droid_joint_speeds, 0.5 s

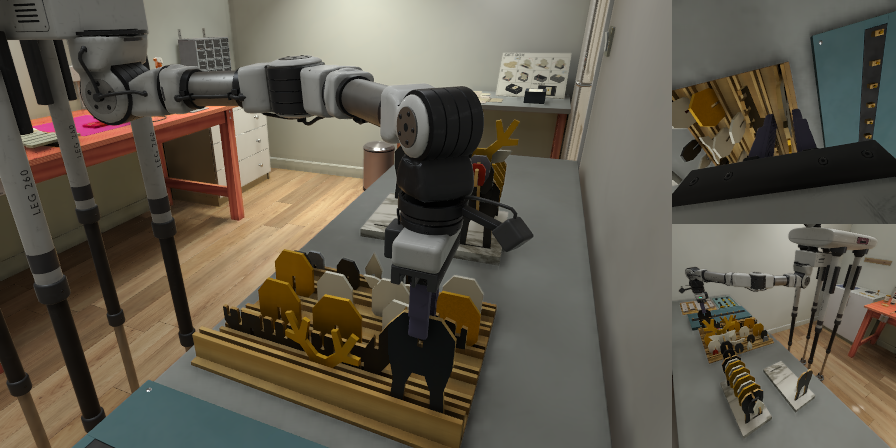R joints -10 93 91 56 86 91 -44, 872 -210 178, -1 0 -100, -4 -100 0, 24. Torso joints 677. Base. Camera 955 -640 493, -37 83 -41, 92 40 -2

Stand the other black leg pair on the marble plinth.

[-0.01, -0.06, 0.03, 0.02, 0.03, -0.07, -0.01, 0.78, 0.000, 0.000, 0.000, 0.000]
